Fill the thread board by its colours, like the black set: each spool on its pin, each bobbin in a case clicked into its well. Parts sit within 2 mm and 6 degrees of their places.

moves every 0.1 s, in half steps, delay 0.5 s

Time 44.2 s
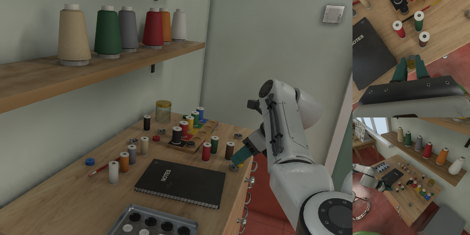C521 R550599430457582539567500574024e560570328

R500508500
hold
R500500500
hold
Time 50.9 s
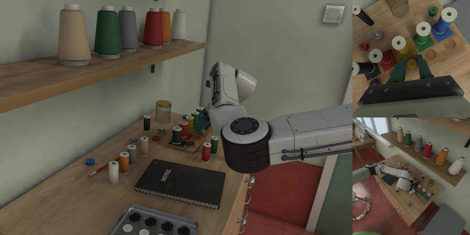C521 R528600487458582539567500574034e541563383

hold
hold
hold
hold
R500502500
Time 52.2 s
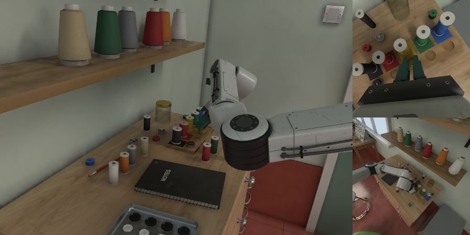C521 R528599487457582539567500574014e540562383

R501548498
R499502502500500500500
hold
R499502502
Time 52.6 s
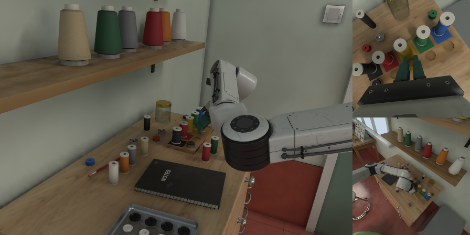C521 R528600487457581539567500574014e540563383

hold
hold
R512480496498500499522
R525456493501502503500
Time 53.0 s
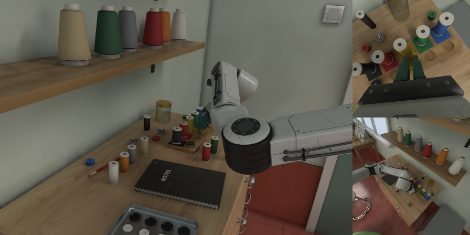C521 R528600487456580541568500574014e541563382

R535438493509508510500
R538440492517512517500
R542440493520516519500
R544442492520516519500
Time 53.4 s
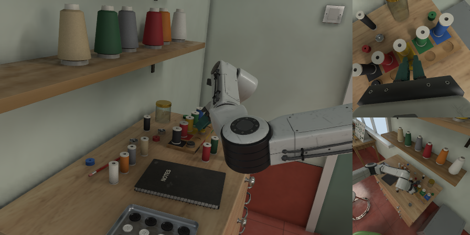C521 R528599487456580541568500574014e541563382

R546442493522516520500
R546444493523516518500
R542448491518512514500
R538456492512508509500
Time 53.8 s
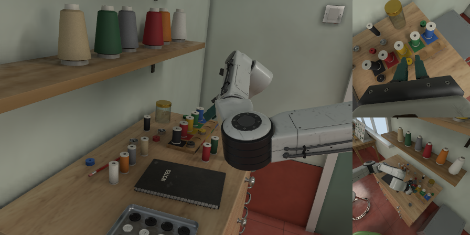C521 R535588486453573550572500569026e540560379

R523474496
R507490499
hold
hold
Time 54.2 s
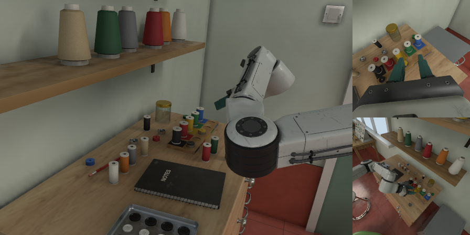C521 R545576484451557565580500560036e540559372

hold
hold
R501502503
hold
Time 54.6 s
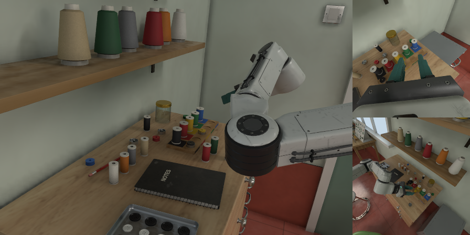C521 R548571483451554568581500558036e539558371

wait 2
R500498500
R497494503504500501500
R493486508510498502500
R487478512516498502500e501496492
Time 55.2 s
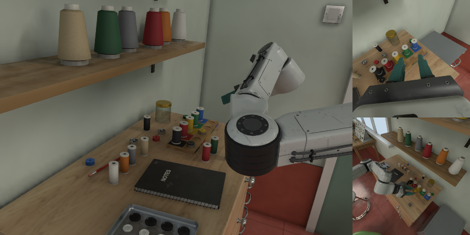C521 R549571483451554568581500558036e539558372

R480468518525496503500e499490487
R475456520531496504500e500488485
R476446523537498504500e501494481
R476434523541500506500e500490478
R478426523545504505500e501488477
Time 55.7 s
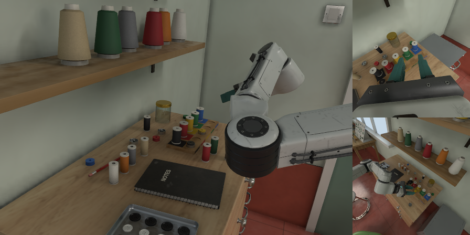C521 R547569484450550570581498559036e540558371

R481416520549508507500e502488475
R489412517550514509500e501486470
R500410511549520511500e502482468
R513412505547528512500e504482467
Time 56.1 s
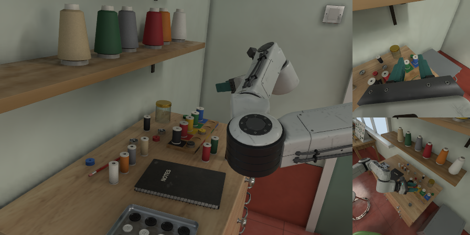C521 R543560489447532579580486559036e539556368

R524416499540534512500e506484468
R536428495533540513500e505484461
R548444489524546516500e507484460
R558466484512550518500e510480465
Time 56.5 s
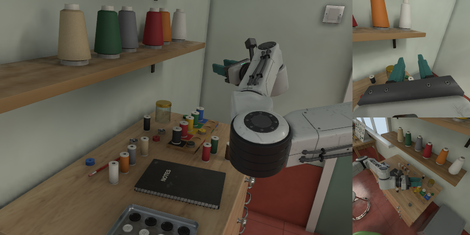C521 R539543493453500588585472545036e540553363

R561490482501550518500e510480465
R560512479489550517500e509478461
R552536473475546518500
R541560469463540517500e511480461
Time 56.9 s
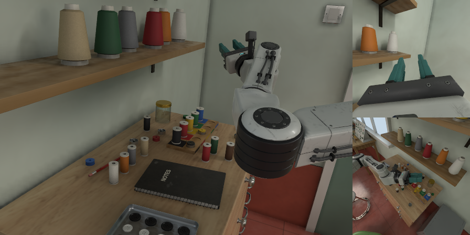C521 R545526493478472593595472514036e540549356

R526576463455532516500e512476464
R509590456447522515500
R488598450440512515500e514470465
R471600443438502516500
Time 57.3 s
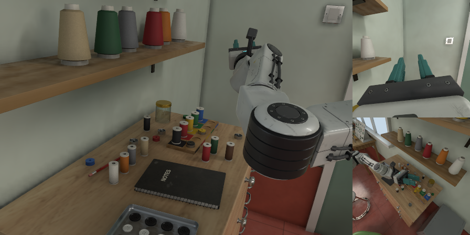C521 R557526488515474595596483480036e542544348

R454598436438492516500e515494469
R441588431440486515500e513510473
R430580427443478514500e512504477
R429564424447472515500e513480479
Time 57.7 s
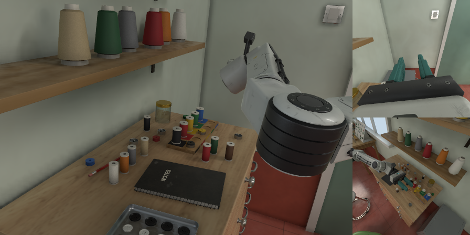C521 R561543480536510593593484466036e545538341

R429554424454470514500e512482481
R430542427460468514500e514482482
R434530433464470514500e510478487
R445524439470472511500e508486490
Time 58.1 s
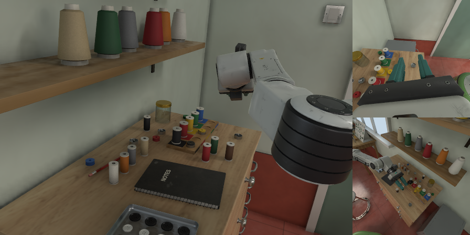C521 R550562466527552581596482480036e548536334

R454510449477476510500e507490488
R465510458484480509500e506494490
R473504470489486506500e505492493
R485504483492492503500e502496494
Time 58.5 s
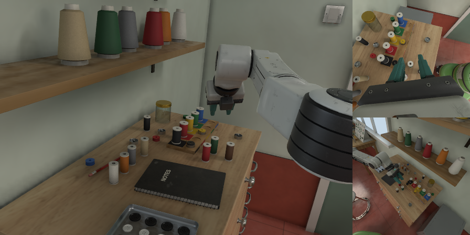C521 R536573450504577564599489507036e551532330

R494500493497496503500
hold
hold
hold
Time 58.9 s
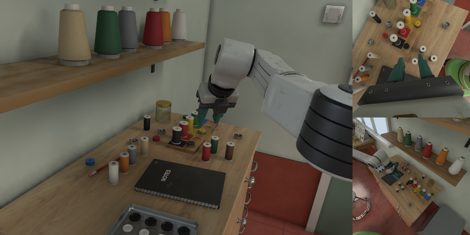C521 R526575440489585551597498524036e553530327

hold
hold
R467508496502488501503
R433520490504476500500
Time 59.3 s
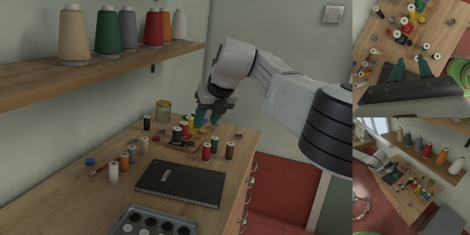C521 R525576439486586548596500526036e553530327

R409528485506468500500
R401530484506464502500
R397532482505460504500
R396532484505460504500
R395530488505462504500
R394528490506462507500
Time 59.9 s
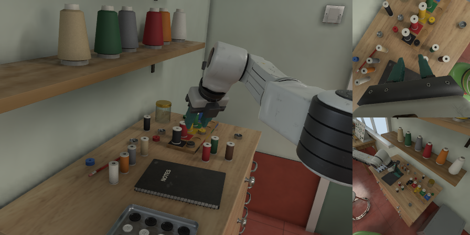C521 R516578437481585548593499537039e553532327

R392520491506460507500
R392514489504460506500
R392514489504460506500
R396524486504460506500
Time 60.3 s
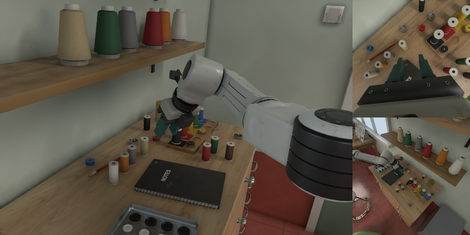C521 R495585434467583544579499561039e551539330

R399534483503460508500
R406542482501464507500e482526555
R418540484502472505500
R436532487500480504500
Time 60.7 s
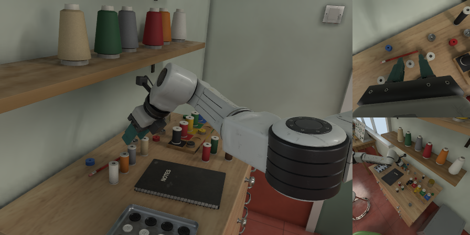C521 R472589432453580536560499580039e547545337

R464516494
R487504499499496502500
hold
hold
